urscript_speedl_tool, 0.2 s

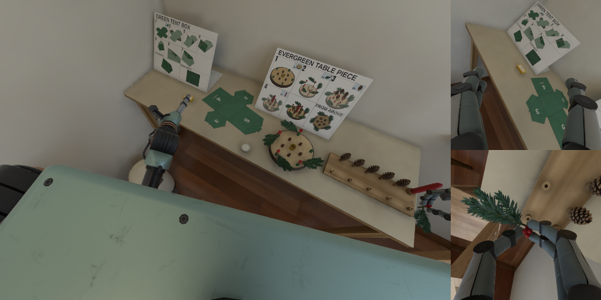R 747 635 95, 0 100 -5, 3 5 100, 6, tips 0 -12 145, 12 11 146, -12 12 146. L -212 524 464, -12 38 92, 83 -47 30, 126, tips 0 75 145, 12 -74 147, -12 -74 147. Base. Camera 735, 0 89 46, 100 0 0

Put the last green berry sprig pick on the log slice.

speedl(in_tool([0.057, 0.048, -0.093, 0.00, 0.00, 0.23]), a=5) # right
rq_move(255) # right
set_thumb([0.000, 0.000, 0.000]) # right
set_index([0.000, 0.000, 0.000]) # right
set_middle([0.000, 0.000, 0.000]) # right
speedl(in_tool([0.000, 0.000, 0.000, 0.00, 0.00, 0.00]), a=5) # left
rq_move(0) # left
set_thumb([0.000, 0.000, 0.000]) # left
set_index([0.000, 0.000, 0.000]) # left
set_middle([0.000, 0.000, 0.000]) # left
set_base([0.000, 0.000, 0.00])
